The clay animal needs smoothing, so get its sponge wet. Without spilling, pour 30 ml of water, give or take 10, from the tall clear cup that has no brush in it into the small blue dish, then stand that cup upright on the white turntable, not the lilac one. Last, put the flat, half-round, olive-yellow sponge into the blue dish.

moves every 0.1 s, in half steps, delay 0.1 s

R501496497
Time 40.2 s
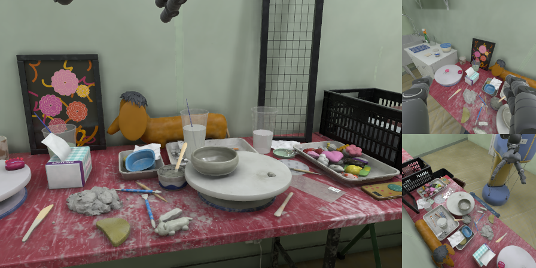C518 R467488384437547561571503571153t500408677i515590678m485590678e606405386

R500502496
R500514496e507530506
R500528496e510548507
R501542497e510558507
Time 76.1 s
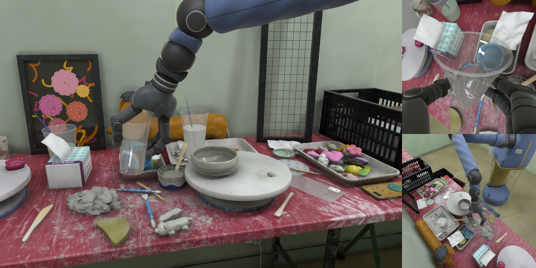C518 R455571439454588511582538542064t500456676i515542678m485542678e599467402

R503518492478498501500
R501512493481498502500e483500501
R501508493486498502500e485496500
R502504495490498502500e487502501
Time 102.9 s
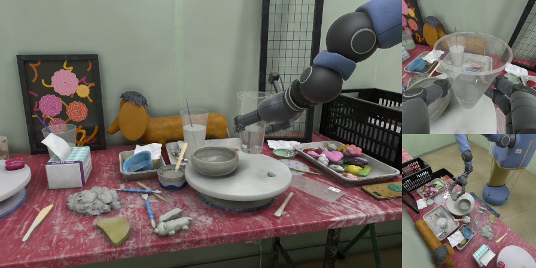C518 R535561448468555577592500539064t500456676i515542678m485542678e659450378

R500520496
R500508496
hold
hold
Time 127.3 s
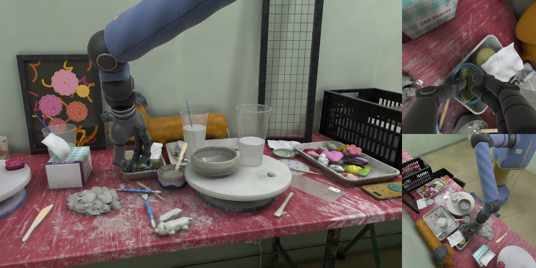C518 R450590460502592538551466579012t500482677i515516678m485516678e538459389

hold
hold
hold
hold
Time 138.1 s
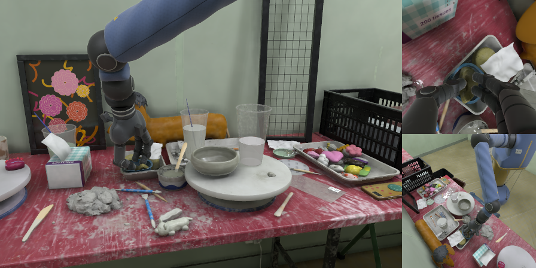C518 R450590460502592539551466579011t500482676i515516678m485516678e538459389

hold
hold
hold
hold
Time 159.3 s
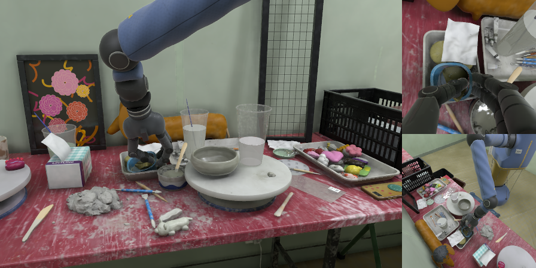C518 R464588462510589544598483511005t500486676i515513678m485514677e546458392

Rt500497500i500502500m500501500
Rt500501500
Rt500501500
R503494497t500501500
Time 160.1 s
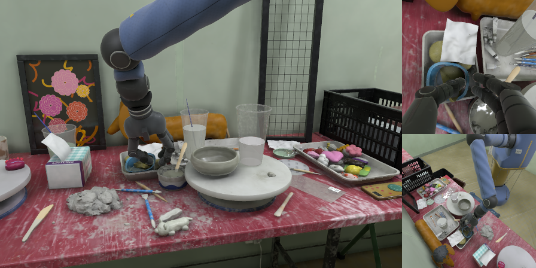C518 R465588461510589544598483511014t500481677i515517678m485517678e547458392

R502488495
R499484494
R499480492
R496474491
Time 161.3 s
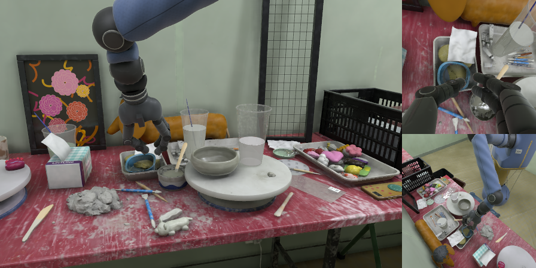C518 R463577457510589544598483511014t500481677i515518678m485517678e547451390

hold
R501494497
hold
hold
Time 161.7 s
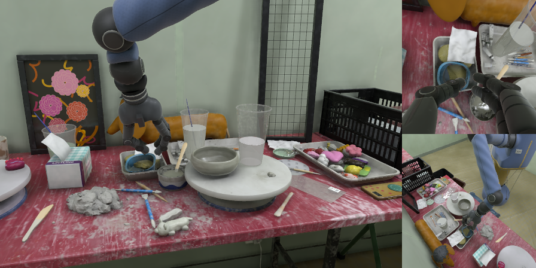C518 R463577458510589544598483511014t500481677i515518678m485517678e547451390

hold
hold
hold
hold
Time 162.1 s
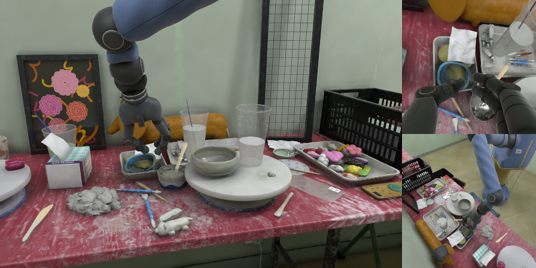C518 R463577458510589544598483511014t500481677i515518678m485517678e547451390

hold
hold
hold
hold
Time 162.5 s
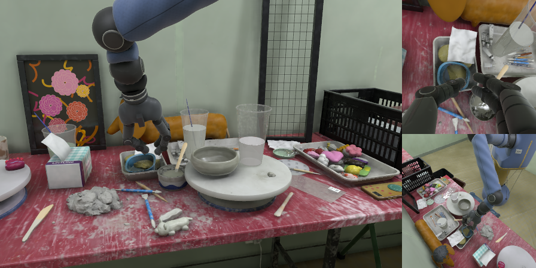C518 R463577458510589544598483511014t500481677i515518678m485517678e547451390

hold
hold
hold
hold
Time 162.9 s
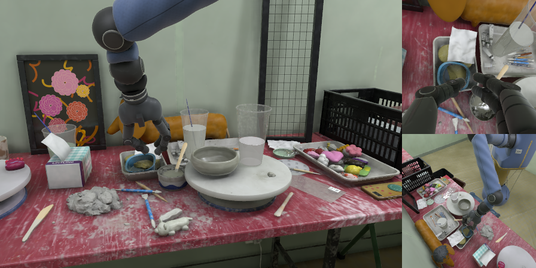C518 R463577458510589544598483511014t500481677i515518678m485517678e547451390

hold
hold
hold
hold
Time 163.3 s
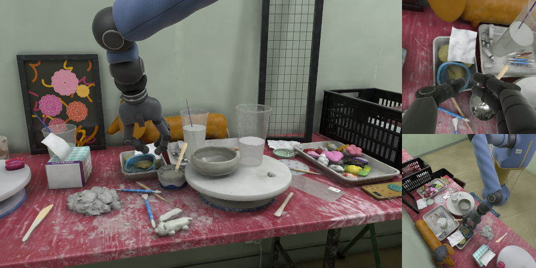C518 R463577458510589544598483511014t500481677i515518678m485517678e547451390

hold
hold
hold
hold
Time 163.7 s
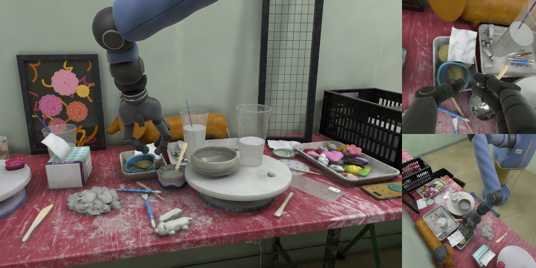C518 R463577458510589544598483511014t500481677i515518678m485517678e547451390

hold
hold
hold
hold
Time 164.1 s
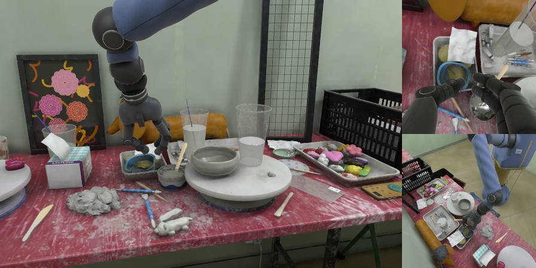C518 R463577458510589544598483511014t500481677i515518678m485517678e547451390

hold
hold
hold
hold
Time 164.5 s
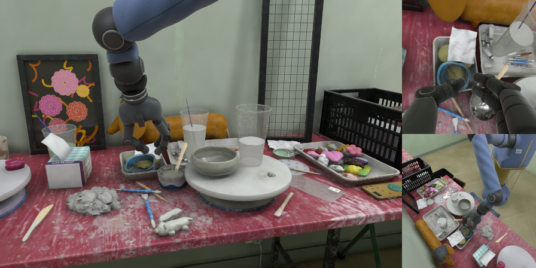C518 R463577458510589544598483511014t500481677i515518678m485517678e547451390

hold
hold
hold
hold
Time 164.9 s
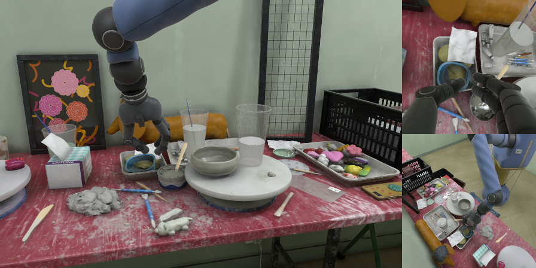C518 R463577458510589544598483511014t500481677i515518678m485517678e547451390

hold
hold
hold
hold
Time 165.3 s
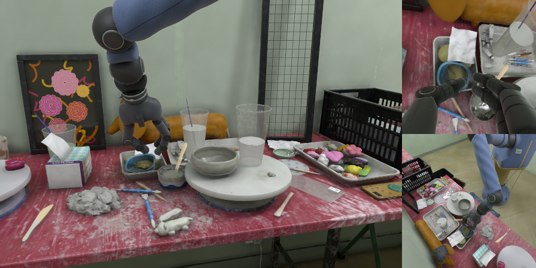C518 R463577458510589544598483511014t500481677i515518678m485517678e547451390

hold
hold
hold
hold
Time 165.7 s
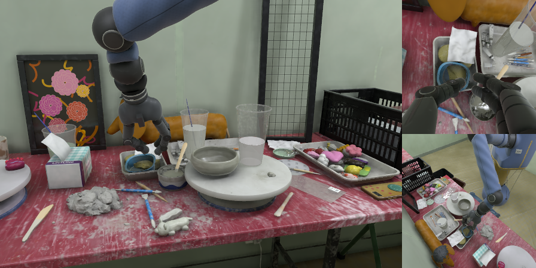C518 R463577458510589544598483511014t500481677i515518678m485517678e547451390

hold
hold
hold
hold
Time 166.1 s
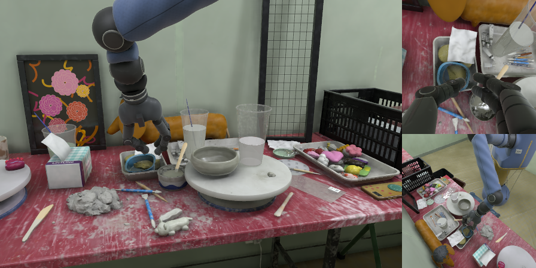C518 R463577458510589544598483511014t500481677i515518678m485517678e547451390

hold
hold
hold
hold
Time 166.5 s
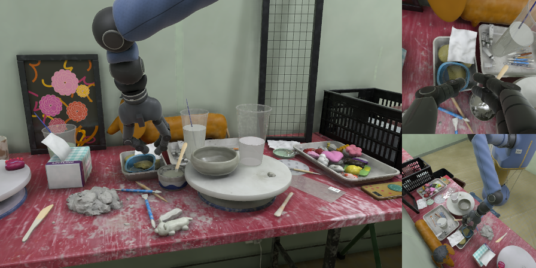C518 R463577458510589544598483511014t500481677i515518678m485517678e547451390

hold
hold
hold
hold
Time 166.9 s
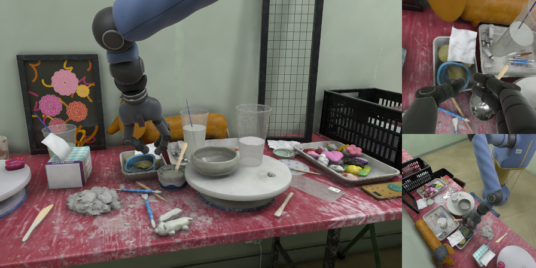C518 R463577458510589544598483511014t500481677i515518678m485517678e547451390

hold
R501490488503498503500t500496500i500504500m500505500e511506506
R503482477507494506500t500487500i500513500m500513500e530498508
R507468462511488510500t500480500i500520500m500521500e552486509
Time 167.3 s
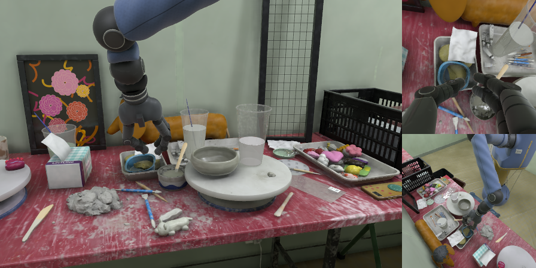C518 R463577456509589545598484512019t500479677i515520678m485519678e549451390

R506460449516484515500t500477500i500524500m500524500e568478509
R509456441518482516500i500517500e575480510
R506454436519482518500e577484509
R506456440519482518500
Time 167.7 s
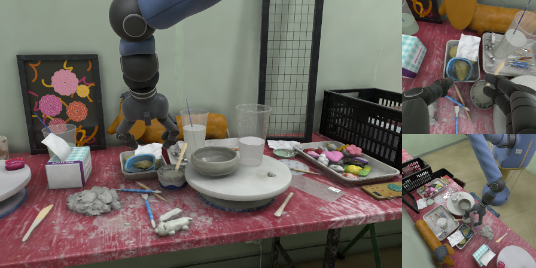C518 R464569446494583556597492522067t500455677i515544678m485544678e563446392

R505462447516484515500
R504472461511488510500
R504480474508494507500
R502488486
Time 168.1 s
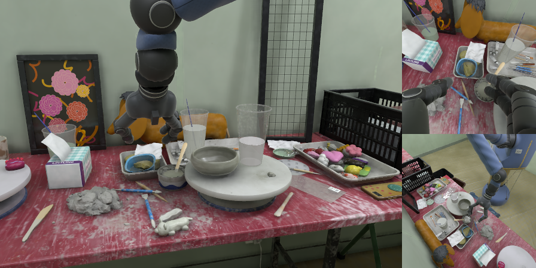C518 R465562437479575563595499532070t500453677i515545678m485545678e576443393

R500494496501498502500
hold
hold
hold
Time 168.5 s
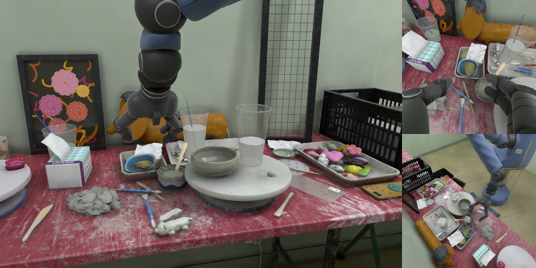C518 R465561436478574563594500533070t500453677i515545678m485545678e578443393

hold
hold
R501496497
hold
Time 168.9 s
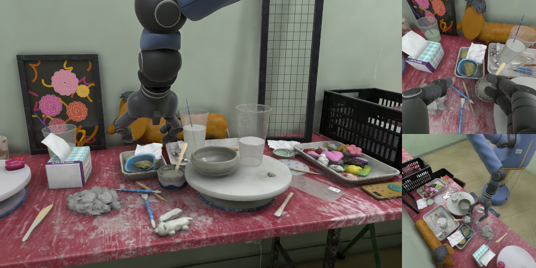C518 R465561436478574563594500533070t500453677i515545678m485545678e578443393

hold
hold
hold
hold
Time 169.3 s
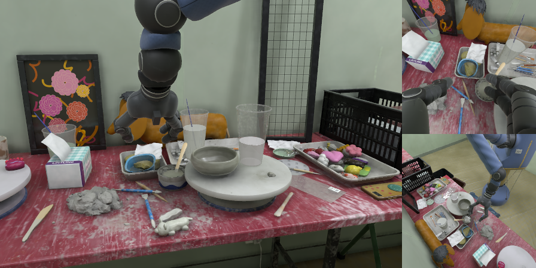C518 R465561436478574563594500533070t500453677i515545678m485545678e578443393

hold
hold
hold
hold
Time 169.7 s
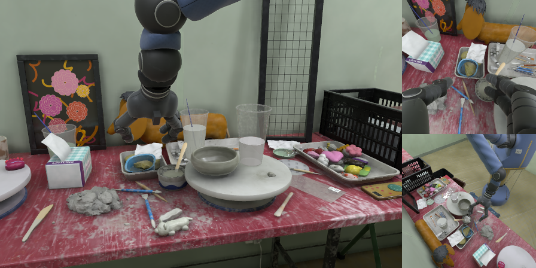C518 R465561436478574563594500533070t500453677i515545678m485545678e578443393

done
